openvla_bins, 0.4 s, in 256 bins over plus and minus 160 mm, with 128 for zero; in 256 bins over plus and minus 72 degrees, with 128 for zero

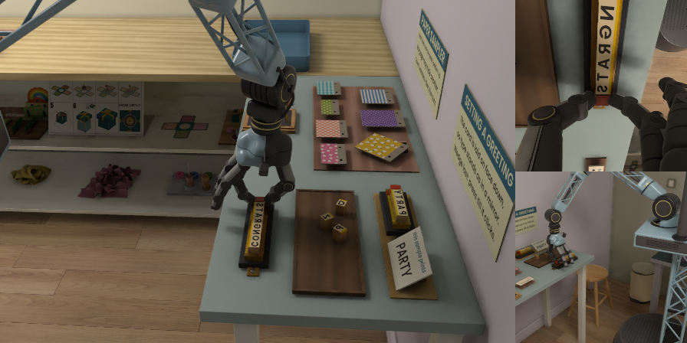R 7 57 1145, -5 82 58, -100 -9 3, 15, tips 0 -18 174, 30 94 176, 0 19 176, -30 96 176. Base. Camera 731, -3 -83 -56

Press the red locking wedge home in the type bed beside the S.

128 124 126 128 128 128 10 128 105 139 128 128 128 128 161 146 128 129 128 128 128 128
